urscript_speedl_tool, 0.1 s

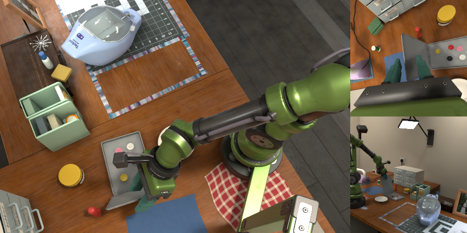R -86 739 111, -43 83 -36, -33 23 92, 41. Camera 1649, -1 92 39, 100 1 0

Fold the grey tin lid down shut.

speedl(in_tool([0.021, 0.076, -0.039, -0.02, 0.06, 0.39]), a=5)
rq_move(143)
